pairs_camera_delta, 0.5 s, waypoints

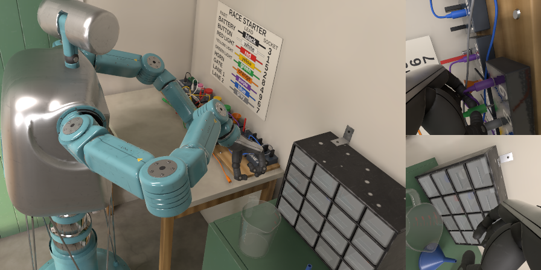R 133 123 1061, 14 98 14, 90 -18 41, 12, tips 17 28 107, 17 66 108, 7 43 74. L 49 -48 1672, -18 -8 98, -98 10 -18, 1, tips 17 -35 107, 19 -56 108, 7 -45 62. Base. Camera 994, 9 -81 -58

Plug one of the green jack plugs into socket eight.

R: thumb thumb_x=+0 thumb_y=+0 thumb_z=+0 index index_x=+0 index_y=+1 index_z=+0 middle middle_x=+0 middle_y=+0 middle_z=+0 | L: position x=-1 y=+8 z=+5 rotation rx=+0.0 ry=+0.0 rz=+0.1 grip=-1 thumb thumb_x=+1 thumb_y=-7 thumb_z=-3 index index_x=+1 index_y=+5 index_z=-2 middle middle_x=+0 middle_y=+0 middle_z=+0 | base forward=+0 left=+0 turn_left=+0.0
